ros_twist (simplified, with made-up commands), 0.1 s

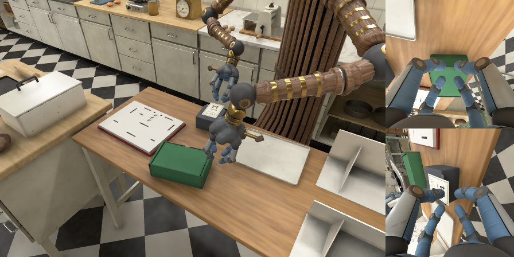R 437 136 98, 49 58 -64, -83 11 -54, 38, tips 0 -29 179, 28 0 179, 0 29 179, -29 0 179. L 587 570 144, 21 -12 -97, -23 96 -17, 35, tips 0 27 179, 27 0 178, 0 -27 178, -27 0 179. Base. Camera 821 1230 863, -16 -75 -65, -97 23 -3

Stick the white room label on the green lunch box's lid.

right_twist: {linear: {x: 0.043, y: 0.059, z: -0.060}, angular: {x: 0.00, y: 0.00, z: 0.00}}
right_gripper: {position: 0.038}
right_thumb: {thumb_x: 0.000, thumb_y: 0.000, thumb_z: 0.000}
right_index: {index_x: 0.000, index_y: 0.000, index_z: 0.000}
right_middle: {middle_x: 0.000, middle_y: 0.000, middle_z: 0.000}
right_ring: {ring_x: 0.000, ring_y: 0.000, ring_z: 0.000}
left_twist: {linear: {x: 0.000, y: 0.000, z: 0.000}, angular: {x: 0.00, y: 0.00, z: 0.00}}
left_gripper: {position: 0.035}
left_thumb: {thumb_x: 0.000, thumb_y: 0.000, thumb_z: 0.000}
left_index: {index_x: 0.000, index_y: 0.000, index_z: 0.000}
left_middle: {middle_x: 0.000, middle_y: 0.000, middle_z: 0.000}
left_ring: {ring_x: 0.000, ring_y: 0.000, ring_z: 0.000}
cmd_vel: {linear: {x: 0.000, y: 0.000}, angular: {z: 0.00}}
